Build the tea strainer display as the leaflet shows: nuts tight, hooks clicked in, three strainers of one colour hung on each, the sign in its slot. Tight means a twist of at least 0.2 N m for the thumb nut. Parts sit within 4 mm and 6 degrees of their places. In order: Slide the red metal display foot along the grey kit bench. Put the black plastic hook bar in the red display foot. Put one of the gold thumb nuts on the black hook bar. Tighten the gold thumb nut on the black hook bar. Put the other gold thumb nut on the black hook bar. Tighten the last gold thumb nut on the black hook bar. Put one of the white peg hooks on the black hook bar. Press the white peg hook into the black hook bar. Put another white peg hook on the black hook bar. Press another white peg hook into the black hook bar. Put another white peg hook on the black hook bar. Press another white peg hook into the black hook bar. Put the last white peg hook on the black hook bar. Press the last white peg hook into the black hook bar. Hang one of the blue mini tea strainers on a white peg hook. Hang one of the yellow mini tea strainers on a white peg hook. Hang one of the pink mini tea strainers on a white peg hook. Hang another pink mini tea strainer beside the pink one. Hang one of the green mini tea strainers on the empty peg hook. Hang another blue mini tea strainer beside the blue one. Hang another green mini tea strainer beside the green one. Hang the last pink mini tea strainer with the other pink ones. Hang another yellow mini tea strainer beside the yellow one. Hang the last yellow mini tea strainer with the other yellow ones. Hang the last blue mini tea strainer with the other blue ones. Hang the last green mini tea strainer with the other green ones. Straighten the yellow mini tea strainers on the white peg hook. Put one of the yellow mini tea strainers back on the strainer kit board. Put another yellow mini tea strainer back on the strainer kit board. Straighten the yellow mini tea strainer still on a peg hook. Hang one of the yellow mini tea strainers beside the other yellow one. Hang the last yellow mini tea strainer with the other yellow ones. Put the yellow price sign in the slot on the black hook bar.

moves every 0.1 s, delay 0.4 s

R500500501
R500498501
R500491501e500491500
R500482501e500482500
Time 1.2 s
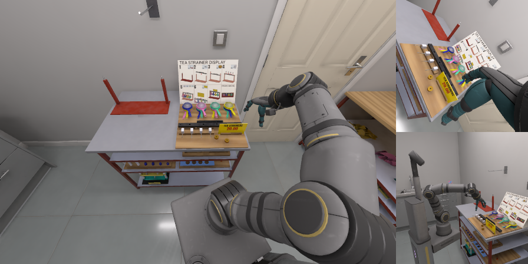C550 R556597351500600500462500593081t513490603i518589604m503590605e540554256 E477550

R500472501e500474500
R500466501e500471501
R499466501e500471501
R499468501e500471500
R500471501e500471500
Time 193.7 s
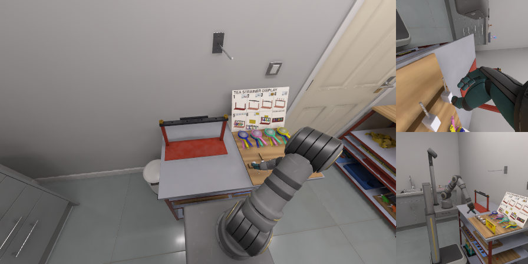C547 R584665339493582557401500488017t514528602i518554603m504560604e569565295 E492547

R499505505500499500500
R498511509
R498517513
R498519514
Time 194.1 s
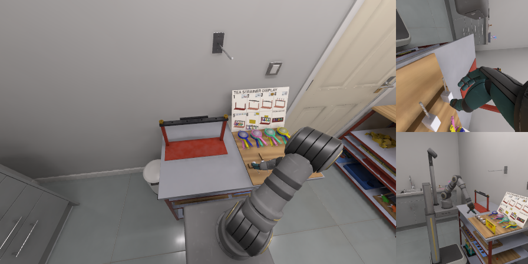C547 R584665339493582557401500488032t512517604i518562605m504562605e569565295 E492547

R498518513
R498516511
R498511508
hold
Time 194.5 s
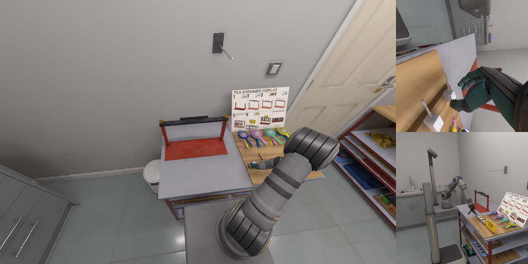C547 R584668342493582557401500487033t512516604i518562605m504562605e570567297 E492547

hold
Rt500503500i500497500m500497500
Rt500505500i500495500m500495500
Ri500495500
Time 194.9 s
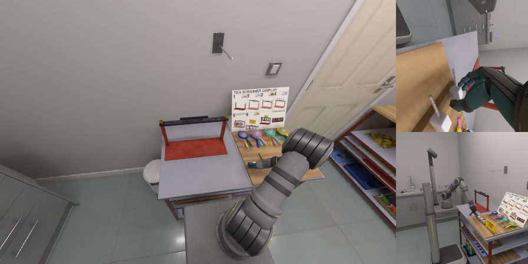C547 R584673345493582557401500488033t512516604i518562605m504562605e572571300 E492547

Rt500504500i500495500m500495500
Rt500503500i500495500m500495500
Rt500503500i500495500m500495500
Rt500503500i500495500m500495500
Rt500504500i500495500m500495500
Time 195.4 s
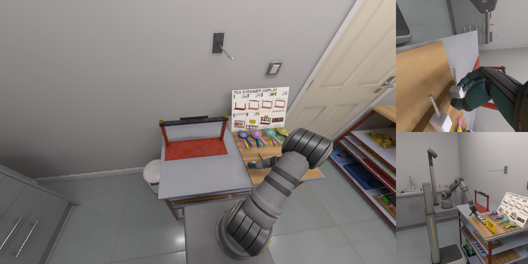C547 R583673346493582557401500488025t513520604i518558605m504558605e572571300 E492547

Ri500495500m500495500
Rt500499500i500494500m500495500
Rt500504499i500497499m500499499
Rt501510497i500494497m500498498
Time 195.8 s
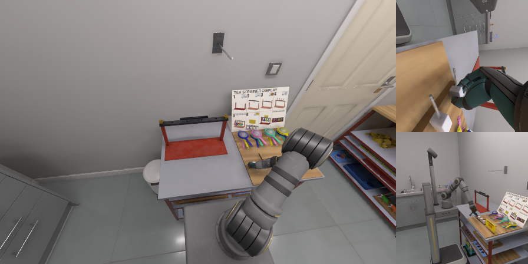C547 R583673346493582557401500488017t513523604i518552605m504553605e572571300 E492547

Rt501515496i499493496m500498498
Rm500497498
Ri499491497m500495498
hold
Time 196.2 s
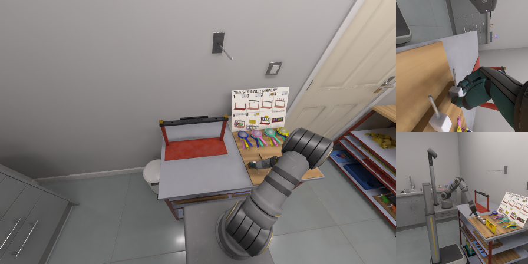C547 R583673345493582557401500487013t513523604i518549606m504549606e572571300 E492547

hold
R500492500
R500484500
R500472500
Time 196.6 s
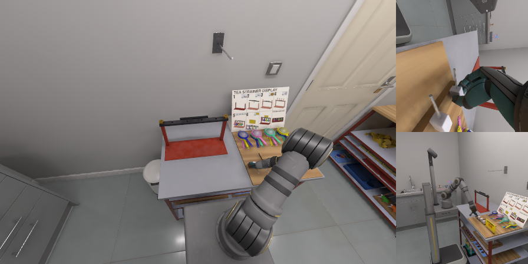C547 R583673345493582557401500488012t513526604i517550605m504550605e572571300 E492547

R498462502
R487453507500499500500
R473448513499498501500
R455448521498496502500
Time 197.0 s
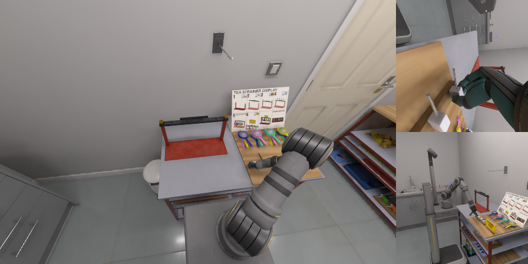C547 R583671345493582557401500488011t513526604i517549605m503550605e571570300 E492547

R441451527498496502500
R431456531498496502500
R426459533498496501500
R424462533499496501500
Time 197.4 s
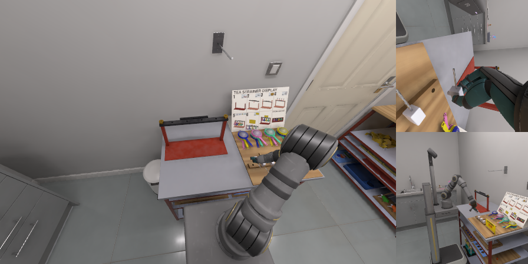C547 R580658347493582557401500487011t513526604i517549605m503550605e564562295 E492547

R423463532499496501500
R422464531500497501500
R422464530501498501500
R421465529502499501500
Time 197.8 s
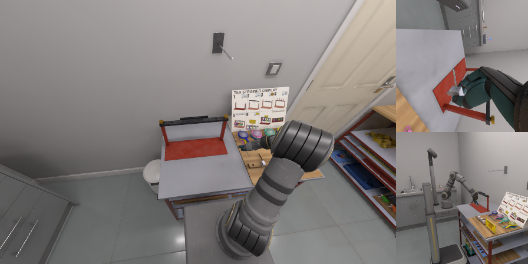C547 R561644356489583554401498483011t513526604i517549605m503550605e553555290 E492547

R420466528503499501500
R420466527505500501500
R419467525506501501500
R418468523507502501500
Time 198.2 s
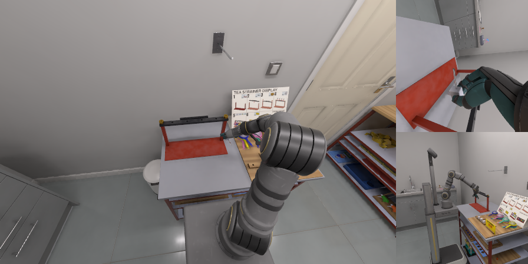C547 R537632366487584553402498479011t513526604i517549605m503550605e544552287 E492547

R417469522507503501500
R417470521508503501500
R417473520510504501500
R419481518511504502500
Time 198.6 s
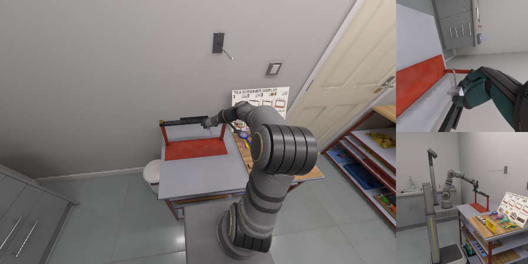C547 R512622375486582556402498479011t513526604i517549605m503550605e539551285 E492547

R425492516511504502500e485508518
R445510512509503502500
R468524508
R487532504
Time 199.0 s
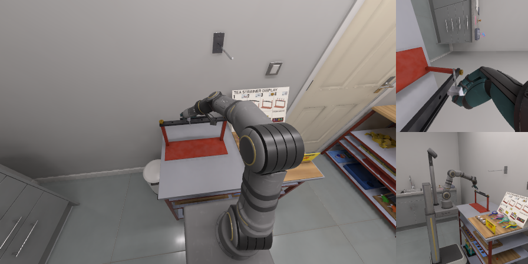C547 R486612382488577563402499482011t513526604i517549605m503550605e534551287 E492547

R497531502
R501521501
hold
hold
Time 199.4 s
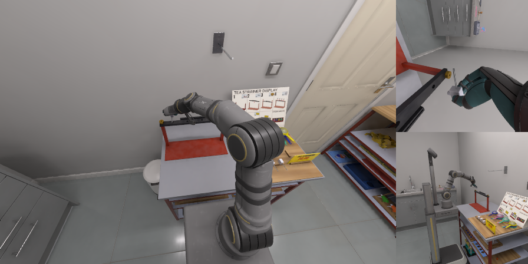C547 R466612386489570570401499485011t513526604i517549605m503550605e530554292 E492547

R501501500
hold
hold
hold
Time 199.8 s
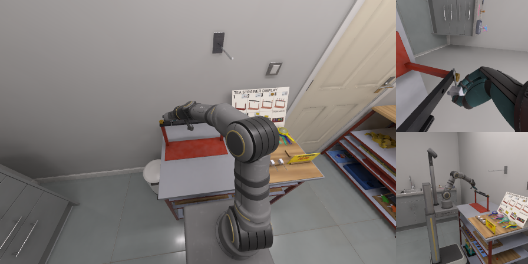C547 R465620386489569571401499486011t513526604i517549605m503550605e530555296 E492547

R501500501m500496499
R501502501499500500500
R501503501
R501504501
R501505501499501500500
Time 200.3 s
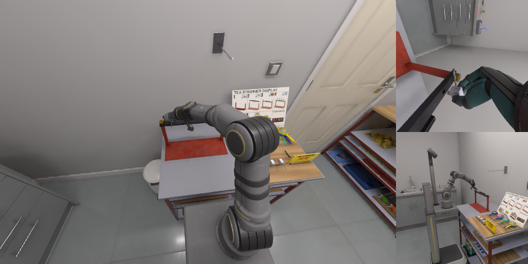C547 R465621386489569571401499486011t513526604i517549605m503550605e530556296 E492547

R501505501
R501505500
R501504499
R501503499
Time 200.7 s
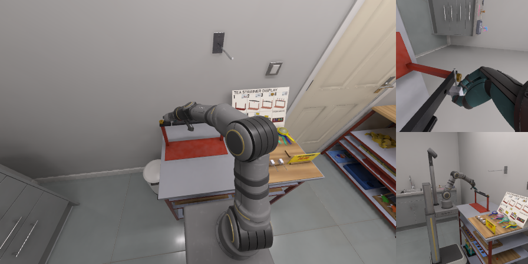C547 R465622386489570571401499486011t513526604i517549605m503550605e530556296 E492547

R501502498
R501502498
R501501497
R501501499498499500500
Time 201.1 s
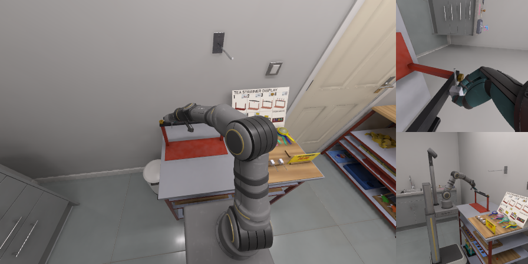C547 R465623386490570570401499486011t513526604i517549605m503550605e530556297 E492547

R500500501493499500500
R500500505488500499500
R499501507484500498500
R500502507484500498500
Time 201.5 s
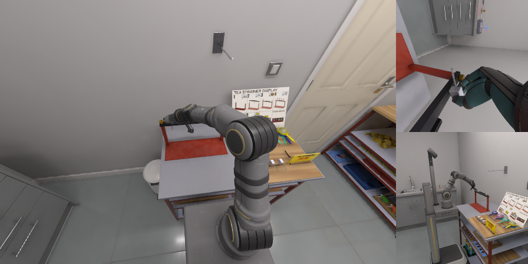C547 R465624386490570570401499486011t512526604i517549605m503550605e530556297 E492547

R500503505488500498500
hold
R501501501
hold
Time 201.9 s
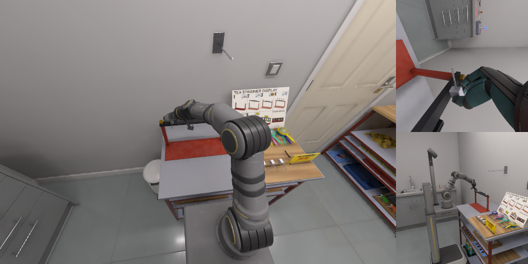C547 R464625387490578561401498486011t512526604i517549605m503550605e528557298 E492547

hold
hold
hold
Rt501507498i500496498m500498499
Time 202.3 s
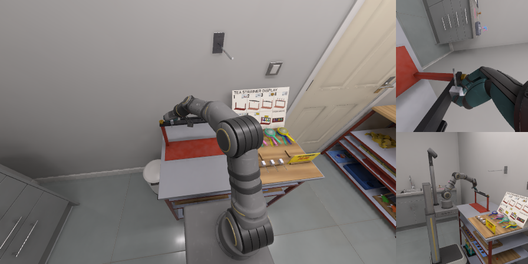C547 R464626387491583555401499486011t512526604i517549605m503550605e526560301 E492547

Rt499500500i500499500m500499500
Rt500499500i500501500m500501500
R501500500499500500500t500498500i500502500m500502500
Rt500498500i500502500m500503500
Rt500498500i500503500m500503500
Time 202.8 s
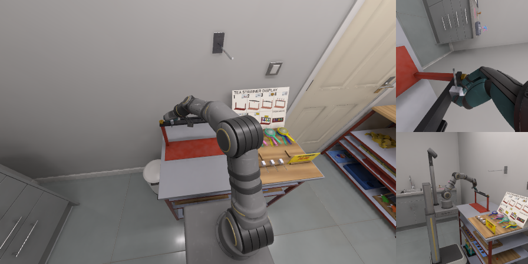C547 R465626387491583555401499486012t512525604i518550605m503550606e526560301 E492547

Rt500496500i500506500m500506500
Rt501498500
Rt501499500
hold
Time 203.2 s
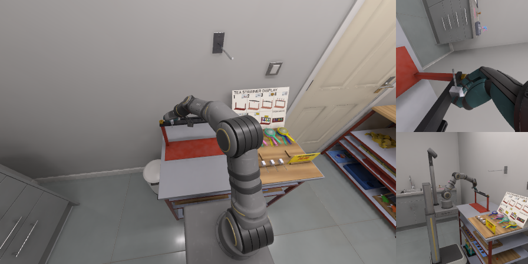C547 R465626387491584554401499486017t512523604i518552605m503552606e526560301 E492547

R500495500
R500488500
R501482501
R501480500
R503484501
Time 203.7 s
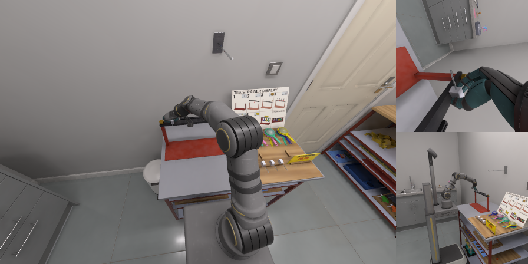C547 R465626387491584554401499486024t513521604i518557605m503558606e526560301 E492547

R506490504
R510495506
R513498508
R512501507
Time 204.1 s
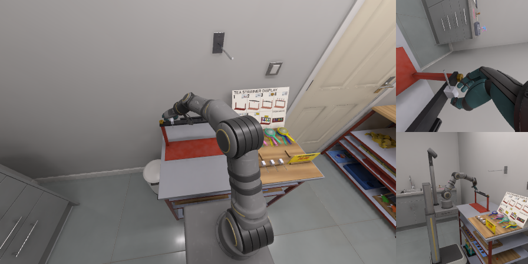C547 R465622387491584554401499486024t513521604i518557605m503558606e525559300 E492547

R508504505
R504507503
R502508501
R501509500
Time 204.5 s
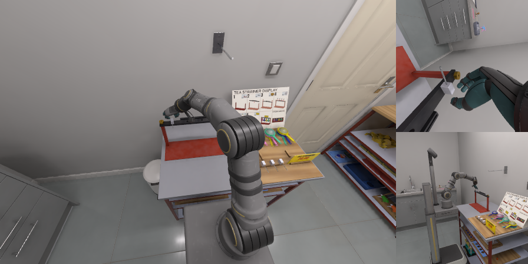C547 R467619389491584554401499486024t513521604i518557605m503558606e526559300 E492547

R501509500
R501511501
R501511501
hold
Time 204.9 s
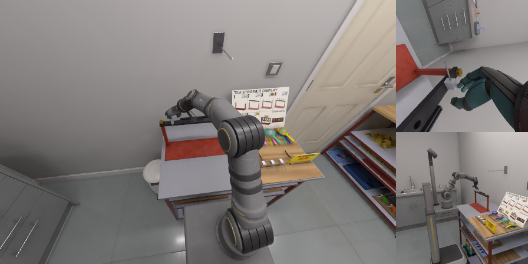C547 R469621390491584554401499486024t513521604i517557605m503558606e526559301 E492547

R502510501
R501507501
R501503501
R501499502i503501501
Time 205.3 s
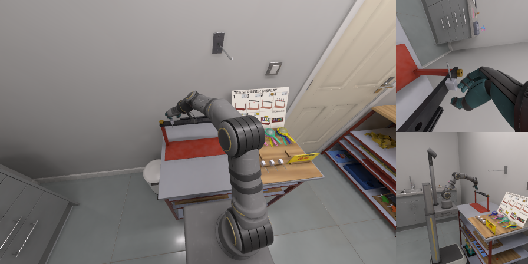C547 R468620391491583555401498487024t513521604i516557605m503558606e526558302 E492547

R501496502
R501495501i503501500
Ri503500500
Ri501500500
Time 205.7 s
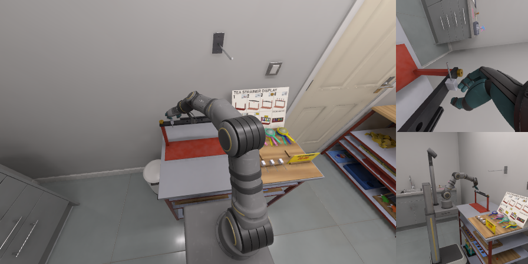C547 R468620391491583555401497487024t513521604i516557605m503558606e526558302 E492547

Ri499500500
hold
hold
R497499498501498500500t500499500i499501500m500501500
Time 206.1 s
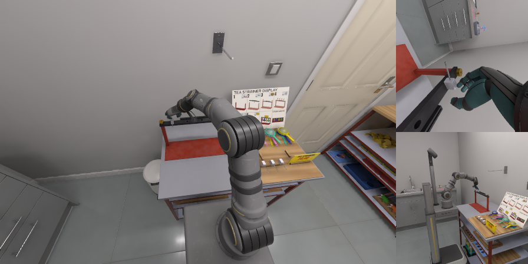C547 R469620390491584554401498486025t513521604i519558605m503558606e526559301 E492547

R493500495502496500500
R490502493503494499500
R489505493503494499500
R492509495
R496512497
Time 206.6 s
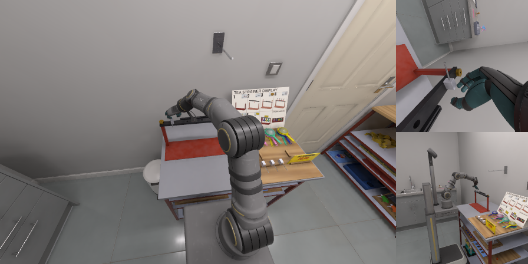C547 R469620390491584554401499486025t513521604i518558605m503558606e526559301 E492547

R499514499
R501513500
R501509500
hold
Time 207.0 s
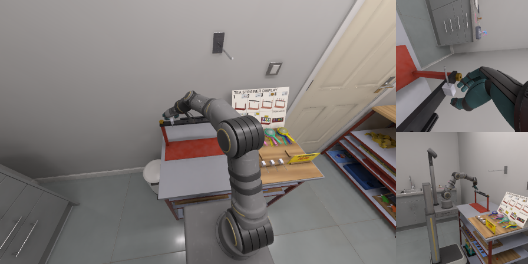C547 R465621388489582556402500480026t513520604i518559605m503559606e526559301 E492547

hold
Rt500503500i500497500m500496500
Rt500505500i500495500m500494500
Ri500495500
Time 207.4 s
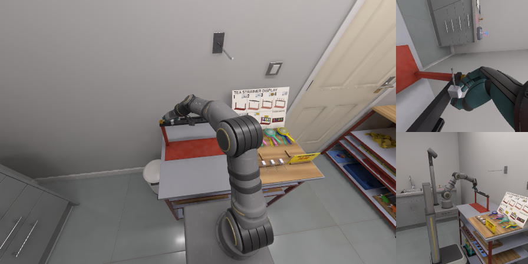C547 R465625388488582556402500480026t513520604i518559605m503559606e526560302 E492547

Rt500504500i500495500m500494499
Rt500504500i500494500m500494499
Rt500504500i500494500m500494500
Rt500499500i500494500m501500500
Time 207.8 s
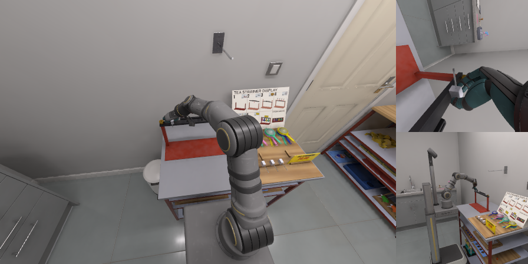C547 R465626388488582556402500480022t513522604i518557605m503556606e526560302 E492547

Rt501508498i500495498m501497498
Rt503524490i499485493m501492495
Rt505537480i498477487m500487493
Rt505538478i498475486m500486493
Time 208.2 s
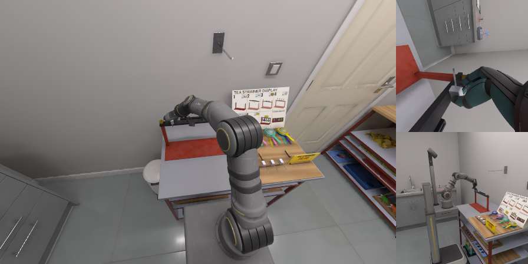C547 R465626388488582556402500479013t513525605i518551606m503551606e526560302 E492547

Ri498474486m501485493
hold
hold
hold
R501497500
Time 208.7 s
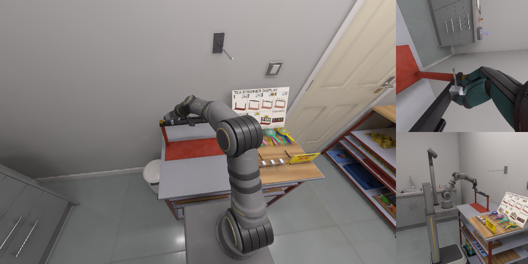C547 R465626388488582556402500480010t513528604i518549605m502550605e526560302 E492547

R501495500
R501492500
R501490499
R501488499501500501500
R501485498502501501500
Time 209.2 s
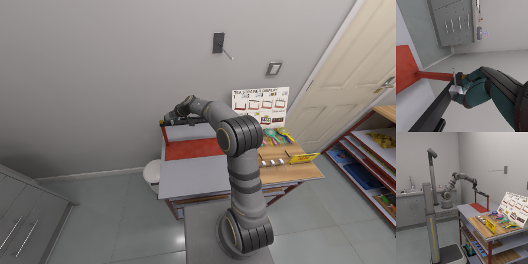C547 R465626388488582556402500480010t513528604i518549605m506550605e526560302 E492547

R501484498503501501500
R501486497504501501500
R501496498503501500500
R501498499503501501500
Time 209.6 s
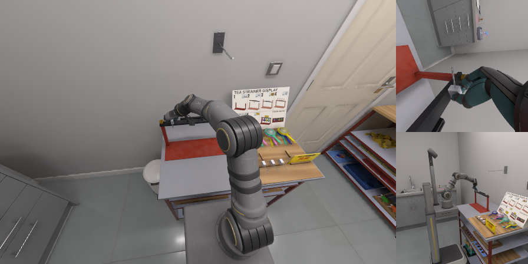C547 R465625387488582556402500479010t515527604i519549605m507550605e526560301 E492547

R501498499503501501500
R501498499504502501500e506498497
R501499499504502500500
R501499499504502500500t505537478
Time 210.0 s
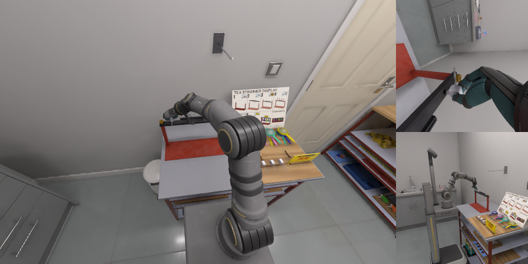C547 R465621387488580559402500481010t514528604i518549605m506550605e526558299 E492547

R501500499504501501500
R501500499504501501500
R501501499504501501500
R501500499504502501500
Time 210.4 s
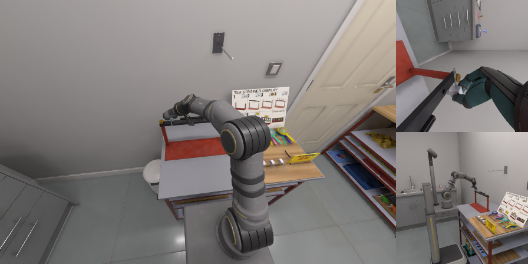C547 R465620387489577563402500483010t514528604i518549605m506550605e528557298 E492547

R501500499504502501500
R501500499504502501500
R501500499504501501500
R501501499504501501500
